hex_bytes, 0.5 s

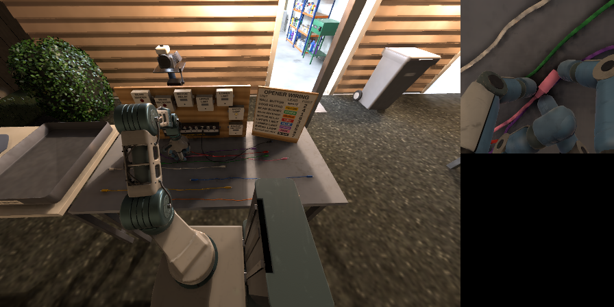R -278 704 607, 5 100 0, -15 1 99, 10, tips 0 -14 157, 44 0 158, 0 14 158, 24 0 99. Base. Head -90 48. Camera 726, 0 74 67, 100 0 0

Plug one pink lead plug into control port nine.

800800800800800800FFF8008557E37F28008008007BA7DB800800800800800800800800
